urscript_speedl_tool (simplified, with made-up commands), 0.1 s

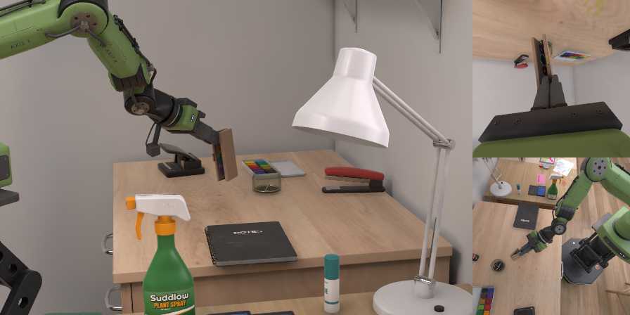R -68 364 1756, 64 53 55, -70 11 71, 6. Camera 518, -1 23 97, 100 3 0

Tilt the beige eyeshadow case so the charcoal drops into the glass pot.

speedl(in_tool([-0.103, 0.005, 0.124, 0.36, 0.01, 0.08]), a=5)
rq_move(254)
